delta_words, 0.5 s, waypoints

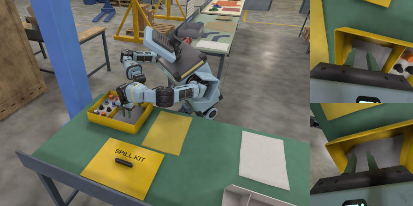R -111 886 1203, 0 100 0, -38 0 -92, 30. L -201 884 1061, 0 100 0, -92 -1 39, 33. Base. Camera 996, -1 59 81, 100 1 0

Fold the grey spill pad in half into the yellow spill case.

R right 2 down 86 away 1 ccw 1 L right 11 down 88 near 11 tipaway 0 open 1 B500500500
